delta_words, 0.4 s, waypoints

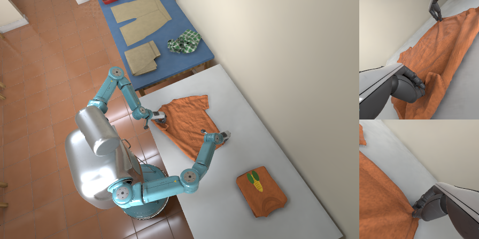R 122 1302 511, 0 100 1, 86 0 52, 0, tips 14 39 125, 22 49 125, 7 52 126. L -284 1297 662, 0 100 0, -91 0 -42, 0, tips 14 -44 122, 22 -56 125, 4 -55 125. Base. Camera 2118, -11 88 46, 99 12 0

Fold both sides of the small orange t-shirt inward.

R down 1 tipaway 0t506540478i495473485m498486492 L right 1 tipaway 0t501497502i500507500m500507501 B500500500
